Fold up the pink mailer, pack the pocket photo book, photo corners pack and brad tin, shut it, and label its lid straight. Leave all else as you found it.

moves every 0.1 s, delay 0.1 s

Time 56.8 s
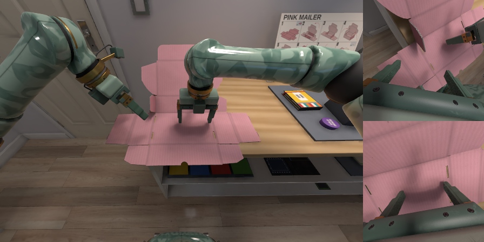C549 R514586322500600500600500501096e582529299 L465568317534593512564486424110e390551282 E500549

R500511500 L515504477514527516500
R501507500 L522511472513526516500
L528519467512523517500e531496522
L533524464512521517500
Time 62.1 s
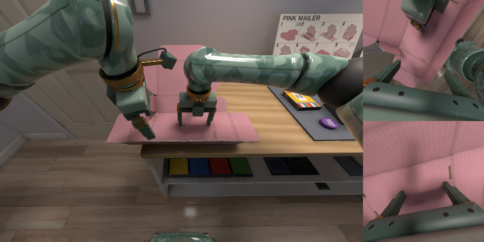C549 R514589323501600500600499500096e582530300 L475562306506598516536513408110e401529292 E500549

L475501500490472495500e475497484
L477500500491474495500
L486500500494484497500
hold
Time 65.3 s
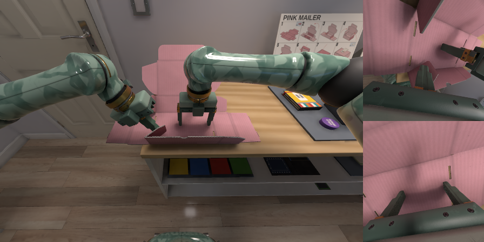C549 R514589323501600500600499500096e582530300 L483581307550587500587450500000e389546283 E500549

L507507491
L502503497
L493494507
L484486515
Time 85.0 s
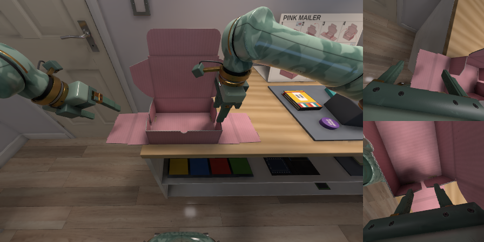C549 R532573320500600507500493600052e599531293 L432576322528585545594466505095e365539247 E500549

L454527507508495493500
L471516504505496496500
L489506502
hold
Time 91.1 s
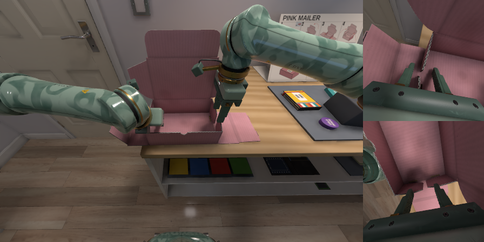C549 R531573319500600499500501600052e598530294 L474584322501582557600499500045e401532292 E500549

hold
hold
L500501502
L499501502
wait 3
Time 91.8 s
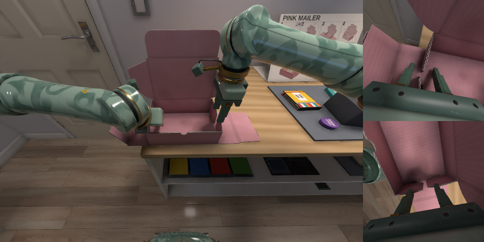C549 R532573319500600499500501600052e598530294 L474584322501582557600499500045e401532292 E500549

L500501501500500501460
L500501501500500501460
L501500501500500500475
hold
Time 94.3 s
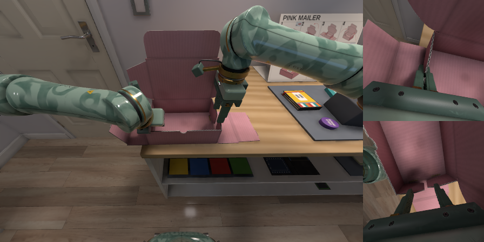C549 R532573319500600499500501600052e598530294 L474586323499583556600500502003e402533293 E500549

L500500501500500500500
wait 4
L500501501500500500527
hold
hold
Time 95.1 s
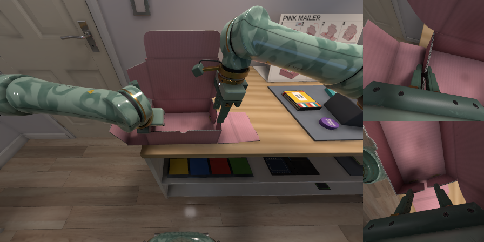C549 R532573319500600499500501600052e598531294 L474586323499583555600500502030e402533293 E500549

hold
L500497500501501500500
L500491499
R501507502502500500500 L500483499499500500500
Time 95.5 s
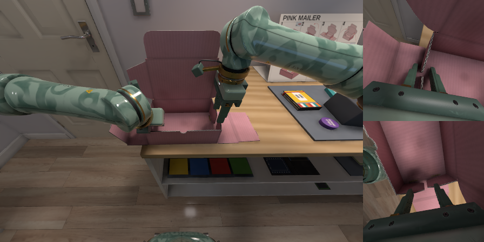C549 R532573319500600499500501600052e598530294 L474585322500583556600500501030e402532292 E500549

R501508503507499500500 L500476499496500500500
R501508502508499500500 L498467498495500499500
R501509502 L495456496494500496500
L488452495493500494500
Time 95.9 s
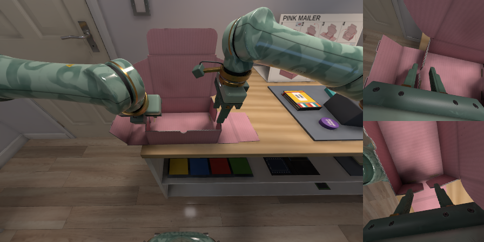C549 R532573320499600506499494600053e599531293 L473570321502586551600497501030e399522289 E500549

L479455496494500492500
L468465497496500490500
L456481498498500489500
L449496500500500489500
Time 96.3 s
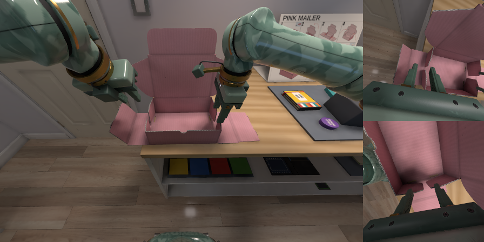C549 R532573320499600506499494600053e599531293 L459555319514588546599483501030e383521275 E500549

L449508502502499489500
L453519504503497489500
L459530505503495489500
L465538507502495490500
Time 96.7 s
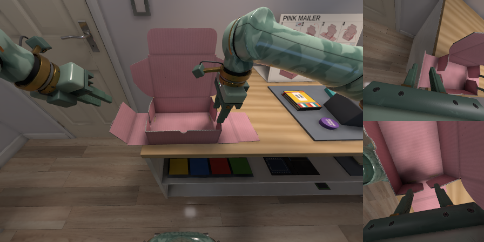C549 R532573320499600506499494600053e599531293 L439562320527583550594467504030e367533252 E500549

L468543508502495490500
L477534506502495492500
L489516502
L498504501
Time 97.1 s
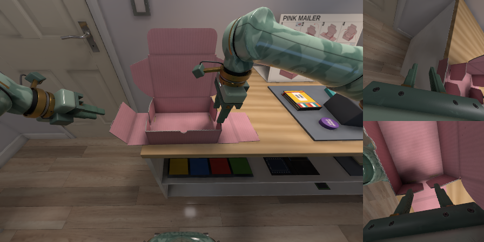C549 R532573320499600506499494600053e599531293 L429576322533578553590456508030e363538239 E500549

L501501501500500500500
hold
hold
R500509502500500499500 L503520503500501499530
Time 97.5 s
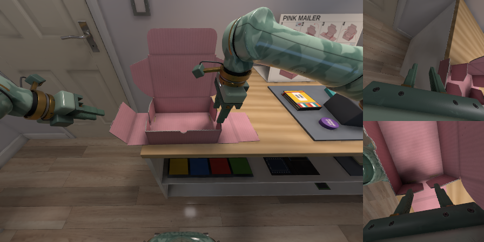C549 R532573320499600506499494600053e599531293 L429576322533578553590456508030e363538239 E500549

R500509503499500499500 L505540506
R499508503499500500500 L506548507501501498500
L509546506501501497500
L523537504500501494500
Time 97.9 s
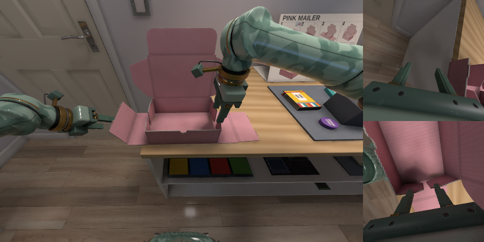C549 R531573320500600504499496600052e598531294 L432594324537576553588453506060e364542242 E500549

R500508502 L536524503500501490500
L540511502501500489500
L535500501501500489500
L522487500500500489500
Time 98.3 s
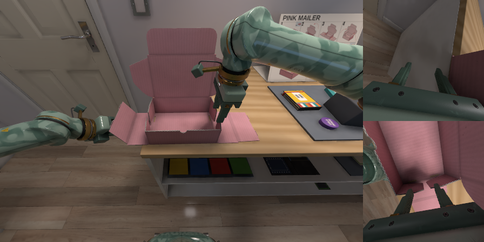C549 R531573320500600504499496600053e598531294 L447599325548569554580440505060e367548249 E500549

L511477500500501489500
L508473500501501489500
L512473501501501489500
L517476500501501488500
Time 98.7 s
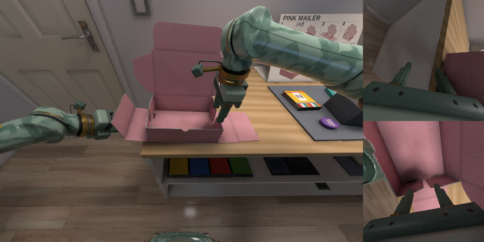C549 R531573320500600504499496600053e598531294 L452589325559560554570428504059e366546247 E500549

L521479500502502488500
L523483500502502490500
L524485500502501493500e503499511
L523481500502500496500e505498514
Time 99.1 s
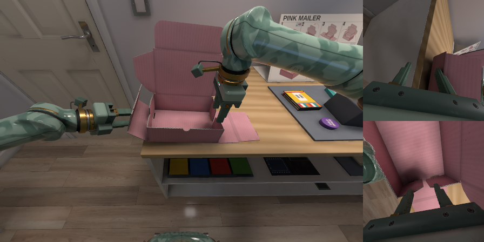C549 R531573320500600504499496600052e598531294 L460580324568549554558419501059e367545250 E500549

L523475500501500497500e506500515
L524476500
L525480500500500500500
L525487501501500503500
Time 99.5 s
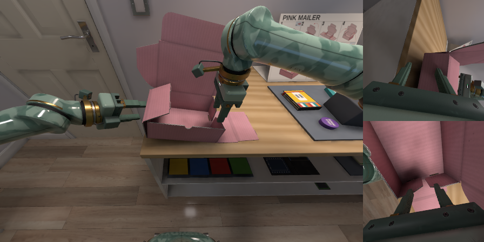C549 R532573320500600504499496600052e598531294 L470571324569548555556417501059e370546257 E500549

L523493501501500505500
L518498501
hold
hold
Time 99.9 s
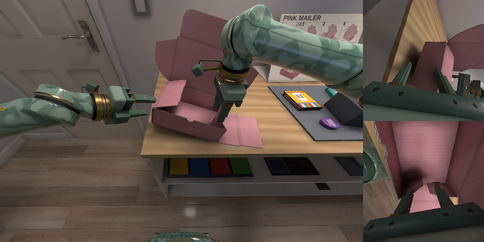C549 R532572320500600503498497600053e598530294 L475568325566549557559419501059e373546264 E500549

hold
hold
R500510502
hold
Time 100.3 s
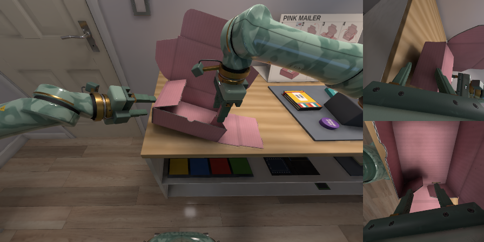C549 R532572320500600502498498600053e598530294 L475568325566549557559419501059e373546264 E500549

R500510502505502501500 L506505497498502502497
R501508502510504501500 L506507494497504502500
R502508501514507500500 L506509490496507502497
R503509501512512500500 L504512489495508501500
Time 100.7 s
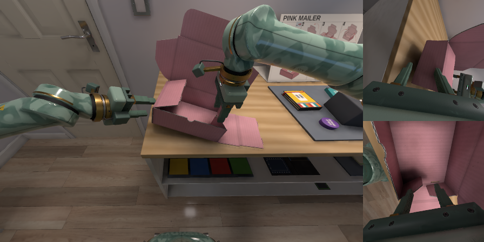C549 R532572320501599512503488599053e600530293 L475569323568551553560420501051e373545263 E500549

R503510501509516500500 L503515488495508501497
R504512501505519501500 L504517488495507502500
R504512500502519501500 L505517488496508502500
R505513500499517501500 L506517488496509502500
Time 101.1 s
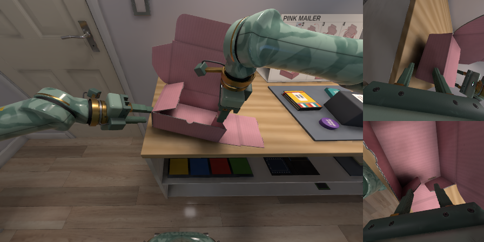C549 R534571320506598518526481595052e600526292 L474575318572555543560420501047e371545260 E500549

R503513500496513503500 L505514490496508502500
R502514501492508505500 L506509495
R501513502491503505500 L506506498499502501497
R501512502495501503500
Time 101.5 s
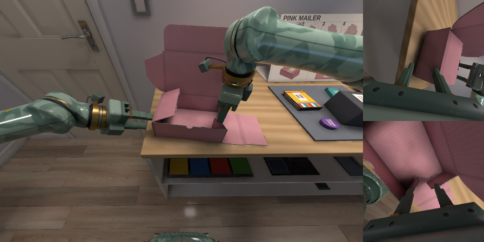C549 R535573319502600505537495593053e601526292 L474578315574557537561421500043e371546259 E500549

L504502500
hold
hold
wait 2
L505501503503513500500
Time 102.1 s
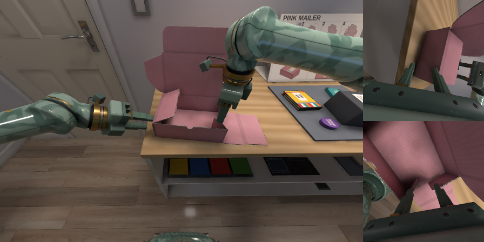C549 R535573319501600503537497593053e601526292 L474578315573557537561421500043e371546259 E500549

L507501506506524500500
L507500507507527499500
L507500506507527499500
L507500506508527499500
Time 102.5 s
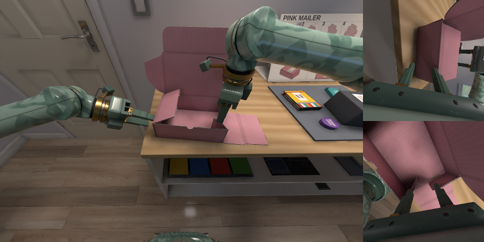C549 R535573319501600502537497593053e601526292 L475578318583554513555422470043e374549264 E500549

L507500505508526499500
L507500505511525499500
L506500506514523498500
L507500506518519496500
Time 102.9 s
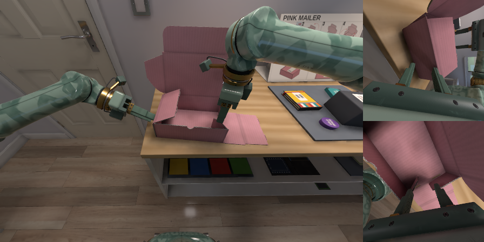C549 R535573319501600502537497593053e601526292 L476578320585552490537428441043e381553272 E500549

L507500506521516494500e509508508
L507499506522514494500
L507498506522513494500
L508498505522513494500
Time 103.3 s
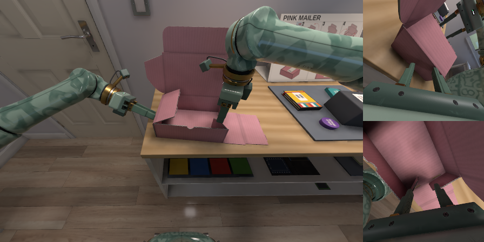C549 R535573319501600502537497593053e601526292 L478576323587548487515449415044e384557275 E500549

L508499505522513494500
L508499504522513494500
L508498503521512495500
L507498502516509496500
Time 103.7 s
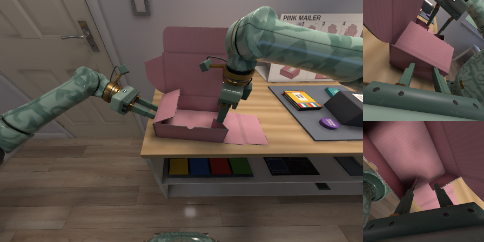C549 R535573319501600502537497593053e601526292 L479575324588544484493479403044e387561276 E500549

L506500502508505498500
L504499501493504499500
L503497500480505499500
L503496500474502501500
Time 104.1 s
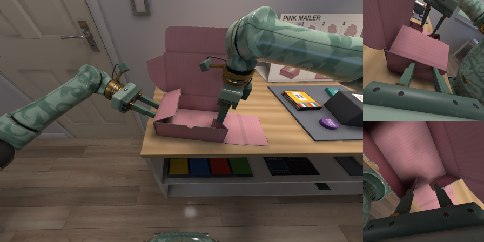C549 R534573319501600503537497593053e601526292 L480573325588540474485473405044e391561280 E500549

L503496500473498504500e513502510
L504496500474494506500e511508505
L505497501474491507500e508510502
L506497501477488507500e502509498
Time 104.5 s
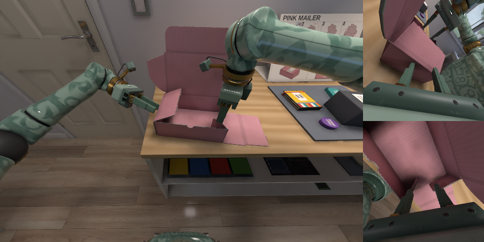C549 R534573319501600502537497593053e601527292 L480571325588535467496438422044e395563282 E500549

L507497501479485507500e496505495
L507497502481482507500
L507499502482479507500
L507500502486476506500
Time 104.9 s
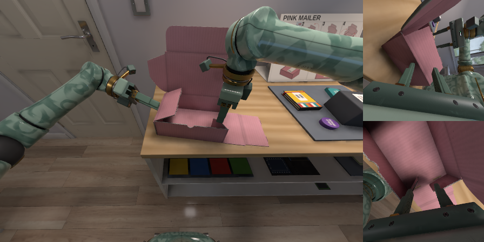C549 R534573319501600502537497593053e601526292 L482569326591538481522419445044e391562279 E500549

L507500502490474504500
L506501503493473503500
L504502503493472504500
L503502503495472505500
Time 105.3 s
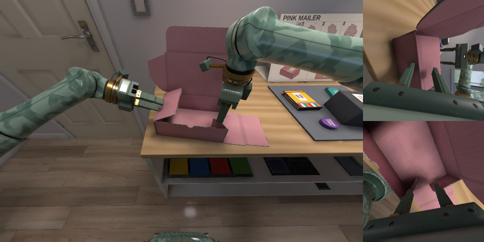C549 R534573319501600502537497593053e601527292 L484569327589544513546416469044e382558272 E500549

L502502503498473505500
L502502503499475504500
L502501502499478504500
L502500502500486502500
